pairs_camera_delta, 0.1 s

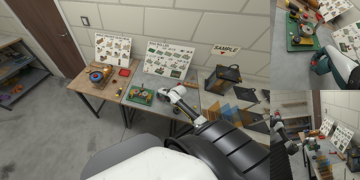R 209 71 808, 1 62 79, -54 -66 52, 13, tips 16 31 124, 23 58 125, 6 61 125, -10 40 62, -21 39 56. Base. Head -22 52. Camera 701, 0 -61 -79

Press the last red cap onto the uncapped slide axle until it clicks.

position x=-10 y=-16 z=-17 rotation rx=+0.0 ry=-0.3 rz=-0.4 grip=-13 thumb thumb_x=+0 thumb_y=+16 thumb_z=-5 index index_x=-1 index_y=-7 index_z=-3 middle middle_x=+0 middle_y=-8 middle_z=-4 ring ring_x=+0 ring_y=+0 ring_z=-3 little little_x=+1 little_y=+1 little_z=-2 | base forward=+0 left=+0 turn_left=+0.0
